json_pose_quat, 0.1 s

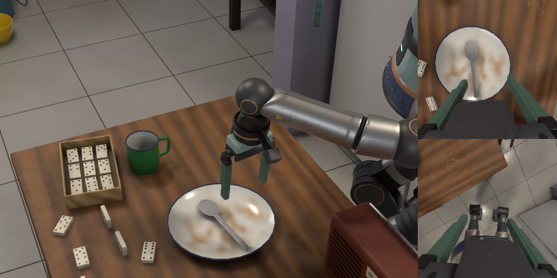R 346 34 287, 0 0 -100, 0 -100 0, 80. L 456 458 109, 7 -8 -99, -75 -67 0, 80. Camera 332 1466 1007, 15 -78 -61, -98 -18 -1
{"right": {"position": [0.346, 0.034, 0.287], "rotation": [0.000, -1.000, 0.000, 0.000], "gripper": 0.080}, "left": {"position": [0.456, 0.458, 0.109], "rotation": [0.022, 0.911, -0.408, 0.048], "gripper": 0.080}}

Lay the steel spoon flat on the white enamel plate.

{"done": true}
